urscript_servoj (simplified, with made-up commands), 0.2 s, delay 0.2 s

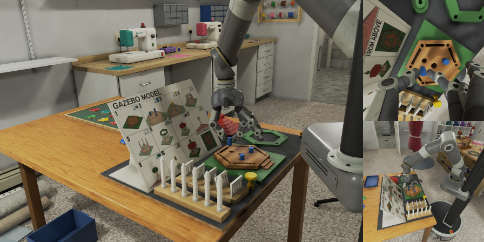R joints -71 39 -40 109 16 55 102, 456 305 109, -3 -7 -100, -21 -98 8, 14, tips 0 -21 176, 30 106 170, 0 17 178, -30 106 171. Torso joints 696. Base. Camera -574 468 527, 94 1 -33, -1 -100 -4
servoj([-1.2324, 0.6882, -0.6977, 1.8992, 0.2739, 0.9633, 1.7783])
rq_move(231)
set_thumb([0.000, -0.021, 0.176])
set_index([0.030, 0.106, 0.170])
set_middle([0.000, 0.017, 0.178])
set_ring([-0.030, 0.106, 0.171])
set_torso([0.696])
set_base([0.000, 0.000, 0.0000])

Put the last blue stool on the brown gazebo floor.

servoj([-1.1979, 0.7249, -0.6816, 1.8936, 0.3002, 0.9304, 1.7585])
rq_move(255)
set_thumb([0.000, -0.017, 0.175])
set_index([0.030, 0.107, 0.170])
set_middle([0.000, 0.012, 0.176])
set_ring([-0.030, 0.105, 0.171])
set_base([0.000, 0.000, -0.0002])
